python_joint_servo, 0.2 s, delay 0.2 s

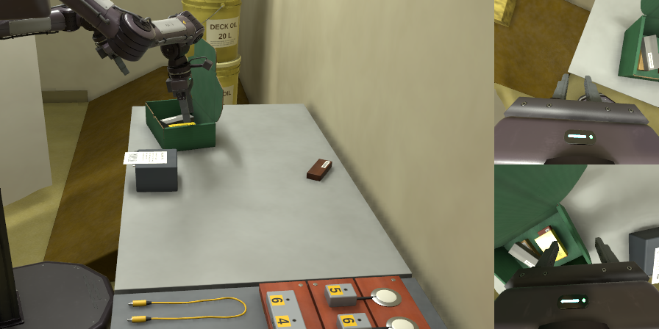R joints 46 27 -64 80 -79 -47 155, 495 -131 120, 16 -8 -98, -45 -89 0, 72. L joints -27 4 14 121 -33 -64 25, 404 280 149, 47 0 -88, 0 -100 0, 30. Torso joints 902. Base. Camera -86 -1778 776, 39 82 -43, 91 -42 3
right.servo_j([0.802, 0.473, -1.113, 1.401, -1.385, -0.827, 2.708])
right.gripper.move(0.072)
left.servo_j([-0.465, 0.074, 0.253, 2.112, -0.577, -1.110, 0.437])
left.gripper.move(0.030)
torso.move(0.902)
base.move(0.000, 0.000, 0.000)

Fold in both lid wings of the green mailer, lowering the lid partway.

right.servo_j([0.800, 0.478, -1.112, 1.407, -1.385, -0.826, 2.709])
left.servo_j([-0.471, 0.078, 0.247, 2.117, -0.569, -1.109, 0.437])
base.move(0.005, 0.018, -0.061)
